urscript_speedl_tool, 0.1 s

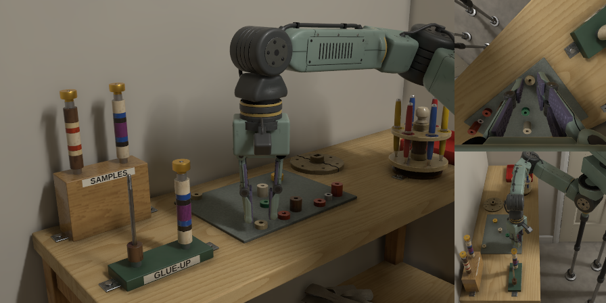R 46 333 753, 0 100 0, -100 0 3, 25. Camera 374, -1 30 95, 100 2 0

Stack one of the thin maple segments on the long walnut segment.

speedl(in_tool([0.006, 0.001, 0.040, 0.00, 0.00, 0.00]), a=5)
rq_move(201)
